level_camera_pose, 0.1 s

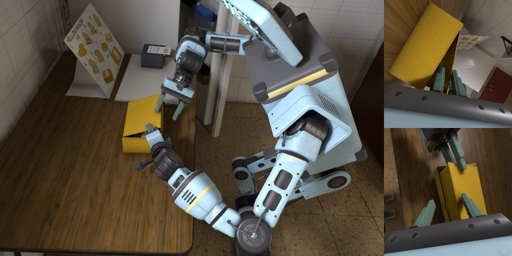R -40 714 906, -38 85 -36, -90 -42 -4, 64. L -90 728 824, -36 13 93, -33 -94 1, 16. Base. Camera 1577, 5 65 76, 100 -8 0
R490678476462585464410458496064 L477682456464513593467406501016 B500500500

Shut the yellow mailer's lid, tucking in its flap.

R490679476462585464410458496064 L478680447464514592468405501016
